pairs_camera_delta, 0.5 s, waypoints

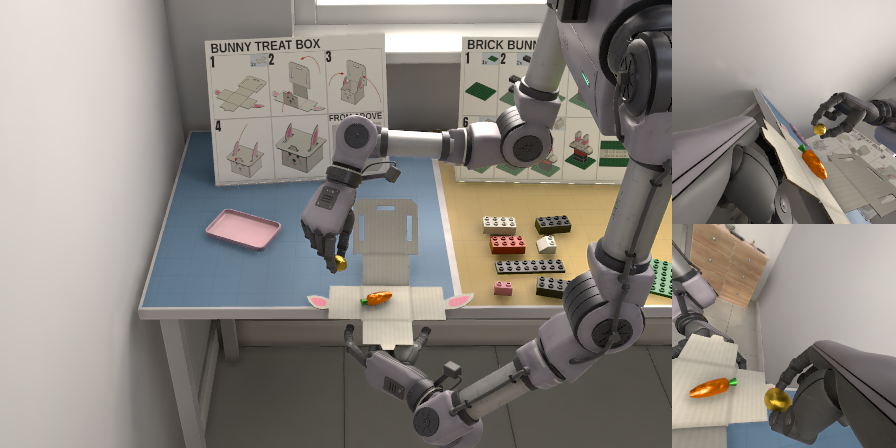R -1 65 1410, 2 84 54, -51 48 -71, 12, tips 14 28 124, 22 65 125, 5 45 62, -12 42 56, -28 40 51. L 91 187 1400, 2 -61 79, 100 6 2, 79, tips 15 23 119, 20 -31 83, 5 -112 125, -11 -33 67, -26 -32 62. Base. Camera 985, -1 -79 -61

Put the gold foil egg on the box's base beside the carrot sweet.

R: position x=+80 y=+22 z=-21 rotation rx=+1.3 ry=-18.1 rz=-11.7 grip=-12 thumb thumb_x=+2 thumb_y=+11 thumb_z=-2 index index_x=-1 index_y=-10 index_z=-3 middle middle_x=+0 middle_y=+0 middle_z=+0 ring ring_x=+0 ring_y=+0 ring_z=+0 little little_x=+0 little_y=+0 little_z=+0 | L: position x=+0 y=+0 z=+0 thumb thumb_x=+0 thumb_y=+0 thumb_z=+0 index index_x=+0 index_y=+0 index_z=+0 middle middle_x=+0 middle_y=+0 middle_z=+0 ring ring_x=+0 ring_y=+0 ring_z=+0 little little_x=+1 little_y=+0 little_z=+0 | base forward=+0 left=+0 turn_left=+0.0
